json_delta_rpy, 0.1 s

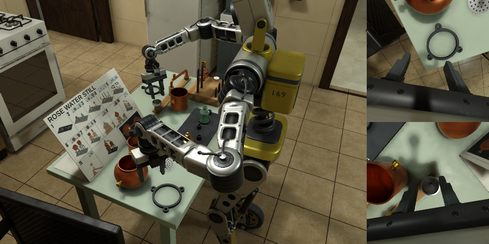R 493 -96 107, -22 14 -96, 55 83 0, 42. L 263 408 149, 0 0 -100, -62 -78 0, 66. Base. Camera -114 1033 945, 30 -72 -62, -92 -39 0

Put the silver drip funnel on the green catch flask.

{"right": {"position": {"x": 3.5, "y": -2.4, "z": -2.5}}}
